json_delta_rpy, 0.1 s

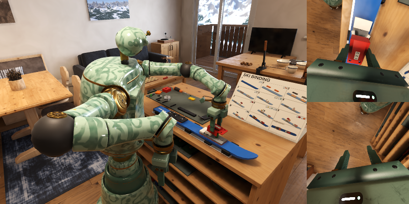R 281 -372 129, 0 0 -100, 17 98 0, 54. L 526 -14 101, -1 -1 -100, 70 71 -1, 49. Base. Camera 321 -848 653, -12 89 -44, 99 11 -4

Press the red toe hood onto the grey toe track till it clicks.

{"left": {"position": {"x": 1.4, "y": 0.7, "z": 0.1}, "grip": 0.36}}
